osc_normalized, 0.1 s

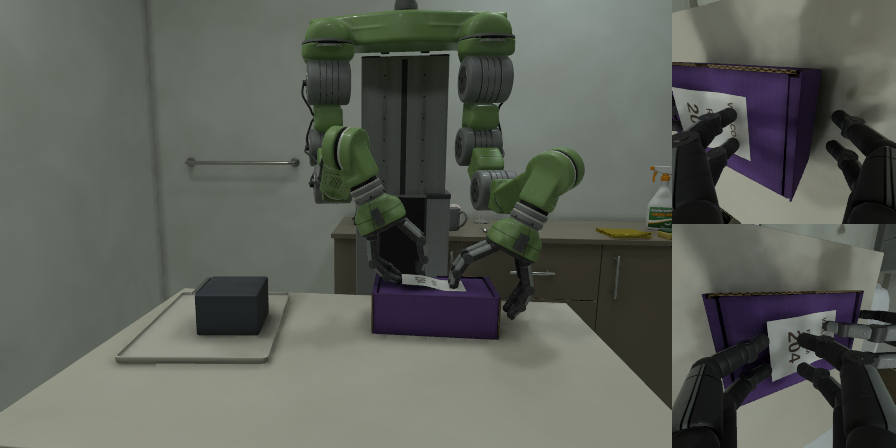R 488 9 101, -1 46 -89, -1 89 46, 28, tips 18 -22 146, 18 22 146, -18 22 147, -18 -22 146. L 489 148 59, 1 -45 -89, 0 89 -45, 98, tips 19 57 147, 18 -57 146, -18 -58 146, -18 57 147. Base. Camera 1388 -5 341, -98 -13 -17, -13 99 0

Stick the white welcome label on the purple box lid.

[0.000, 0.000, 0.000, 0.000, 0.000, 0.000, 0.56, 0.000, 0.000, 0.000, 0.000, 0.000, 0.000, 0.000, 0.000, 0.000, 0.000, 0.000, 0.000, 0.000, 0.000, 0.000, 0.000, 0.000, 0.000, -0.32, 0.000, 0.000, 0.000, 0.000, 0.000, 0.000, 0.000, 0.000, 0.000, 0.000, 0.000, 0.000, 0.000, 0.000, 0.000]
